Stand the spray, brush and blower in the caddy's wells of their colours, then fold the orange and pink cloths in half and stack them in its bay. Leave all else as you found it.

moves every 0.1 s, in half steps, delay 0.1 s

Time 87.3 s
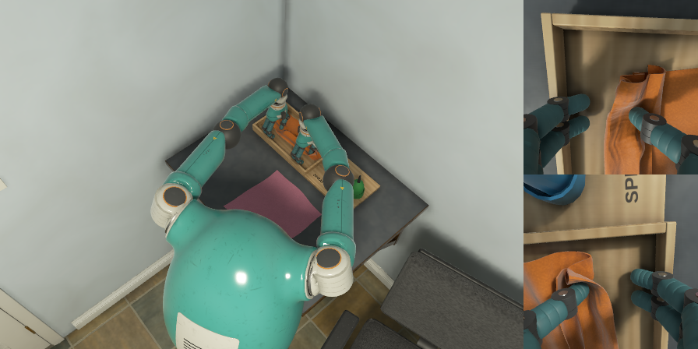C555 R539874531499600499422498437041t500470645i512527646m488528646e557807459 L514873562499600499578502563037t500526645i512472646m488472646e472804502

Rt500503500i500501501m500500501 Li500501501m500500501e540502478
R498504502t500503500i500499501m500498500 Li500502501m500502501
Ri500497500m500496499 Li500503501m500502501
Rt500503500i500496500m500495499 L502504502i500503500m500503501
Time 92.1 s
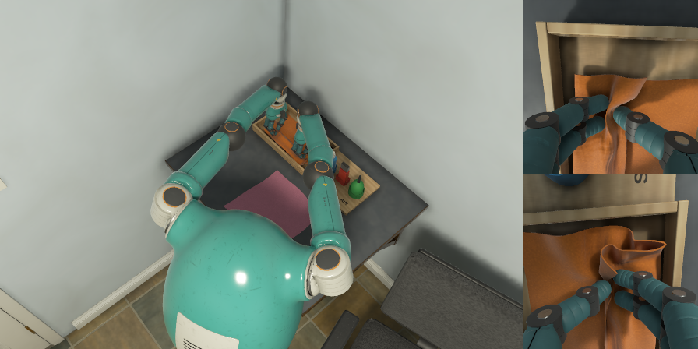C555 R538873535500600500422500437001t500492646i512510647m488510647e542804461 L514873563500600500578500563004t500511645i512491647m488488646e475804500

Rt500506499i500494500m500494500e506502501 Lt500495500i500505500m500504500
R498502500t500503498i500493499m500494499 L498502498t500495500i500506500m500505500
Rt500503498i500492499m500492499e510504500 Lt500494499i500507499m500505500
R498502500t500508497i500494497m500495498 Lt500498499i500507499m500506500
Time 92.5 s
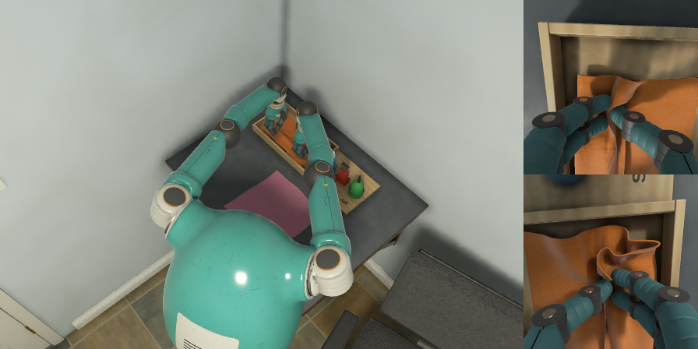C555 R538873535500600500422500437000t500492647i512508648m488507648e542804461 L514873563500600500578500563000t500509647i512493648m488491647e472804502

R500502498t500516493i500489495m500490495 L498504500i500503498m500507499
Rt500524487i500483491m500484491 Lm500508499
Rt500525485i500482490m500482490 Lt500491496i500507497m500505497
Rm500483491 Lt500483492i500513494m500511494
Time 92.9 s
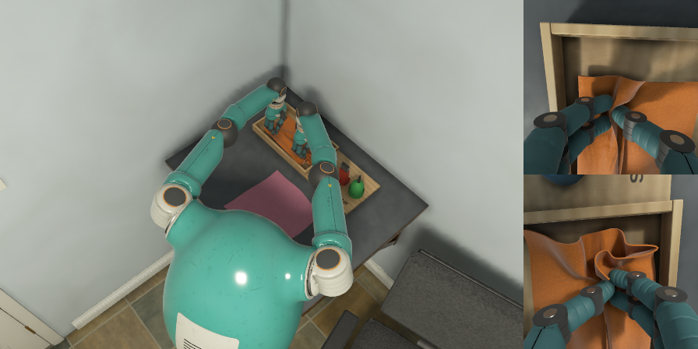C555 R538873534500600500422500437000t500498645i512503646m488505647e546805461 L513873563500600500578500563000t500510647i512494647m488494648e470804503

Rt500519489 Lt500476487i500519491m500516491
Ri500488494 Lt500475486i500520490m500517491
hold
L498502500
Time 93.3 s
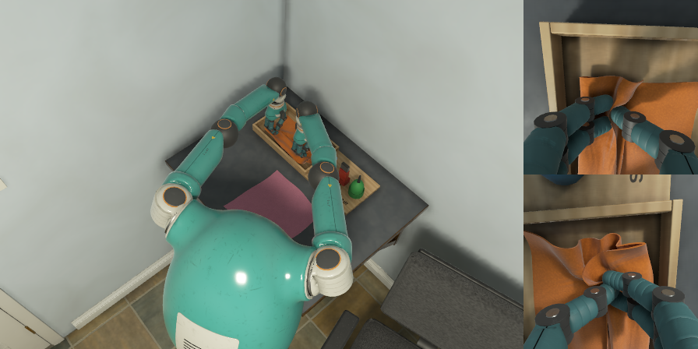C555 R538873534500600500422500437000t500499644i512501645m488505646e546805461 L513873563500600500578500563000t500509646i512494647m488495647e470804503

R500496500 L498496500
R498486500 L498488502
R498476500503500496500 L500476502503500496500
R500468498505500495500 L502468502505500493500
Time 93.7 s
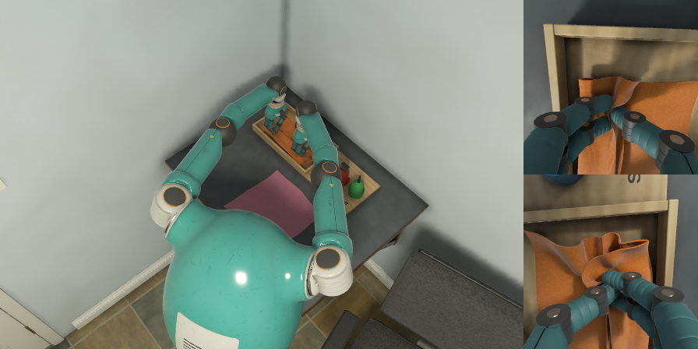C555 R537871535501600500422501437000t500502643i512501645m488502645e547804461 L513871563500600500578500563000t500509646i512494647m488495647e468803504

R500466498507500491500m500490495 L500466502507500491500
R498468498507500491500 L502468500508500489500
R498478498505500495500 L502478500
hold
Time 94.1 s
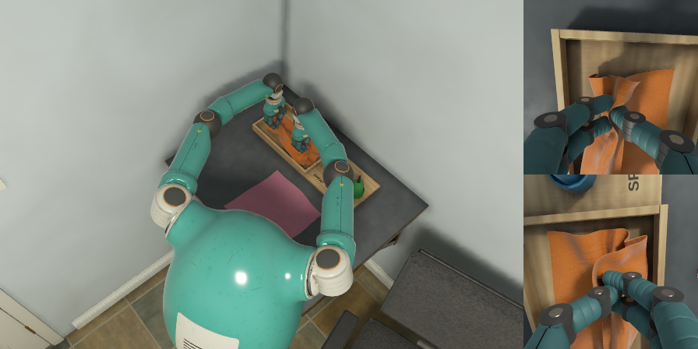C555 R537864534507600505422509437000t500503643i512501645m488498643e556802460 L513864564507600506578491562000t500509646i512494647m488495647e456799509

hold
hold
hold
hold
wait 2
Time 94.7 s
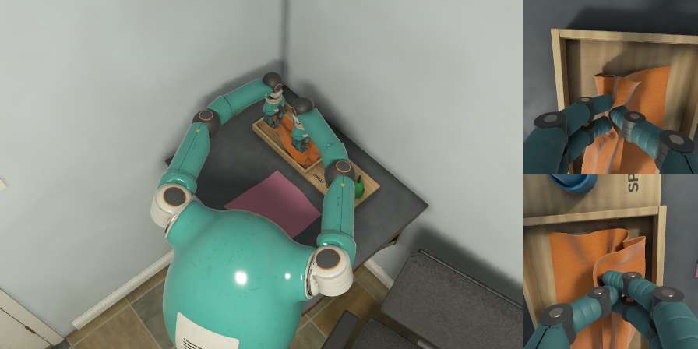C555 R537864534507600506422509437000t500503643i512501645m488498643e558802460 L514864563507600505578491562000t500509646i512494647m488495647e456799509

hold
L498502500t500478488i500518491m500515492
Lt500489493i500508495m500505496
L500504500t500503498i500495498m500493499
Lt500509499i500489499m500488500
Lt500510500i500488500m500488501
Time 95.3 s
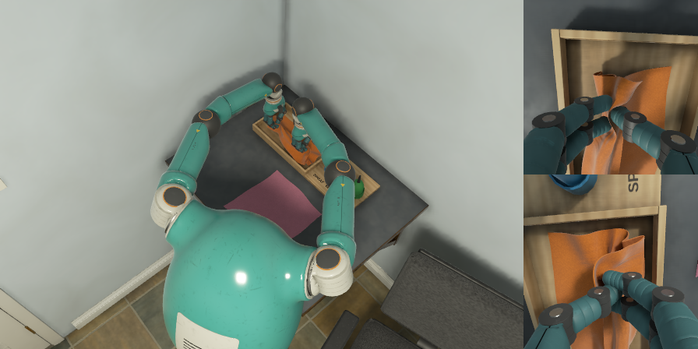C555 R537864534507600506422509437000t500503643i512501645m488498643e558802460 L514864563507600505578491562000t500509645i512493646m488493646e456799509

L500502500m500492501
Lt500503501i500497501m500497501
L500504500
Lm500501500
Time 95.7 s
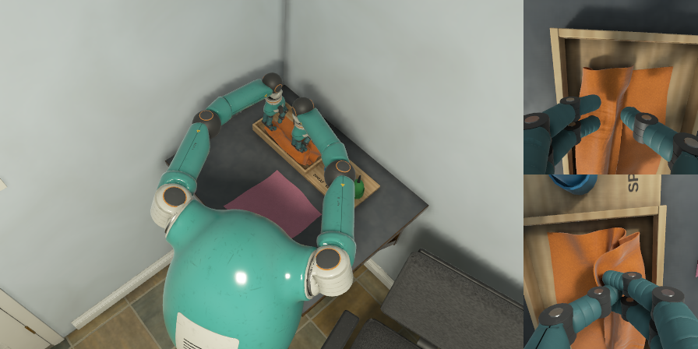C555 R537864534507600506422509437000t500503643i512501645m488498643e557802460 L514865563507600505578491562019t500519645i512482646m488482647e456799509

Lt500499500
hold
hold
R500486502503500494500 L502498500502500498500t500508500i500492500m500492500
R502472502507500491500 L504496503503500496500
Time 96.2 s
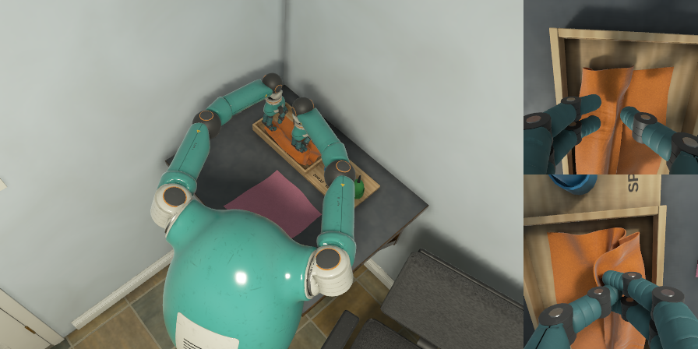C555 R537864534507600506422509437000t500503643i512501645m488498643e557802460 L514865563507600505578491562018t500518646i512483647m488483647e456799509

R501462504510500489500 L503494507503500496500
R501462504508500489500 L505496507503500496500
R501460508508500489500 L505496507503500496500
R499460508508500489500 L503498507503500496500
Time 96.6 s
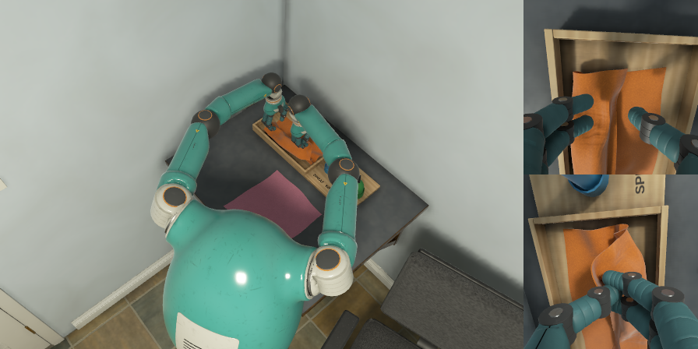C555 R538857535514598511424518438000t500503643i512501645m488498643e560798460 L515864564510599507577488562034t500526646i512475647m488475647e455799509

R499464508507500491500 L503500505
R499470508507500493500 L504500503
R499484504503500494500
R500494502 L500500502
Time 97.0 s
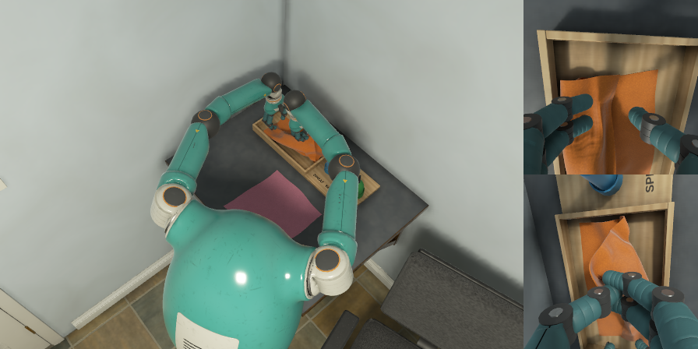C555 R538849537521596517425527440000t500503643i512501645m488498643e560794460 L515864566511599508577486562034t500526646i512475647m488475647e455799509

R500498500500500500500
R500500500
Rt500492503i500503502m500507504
hold
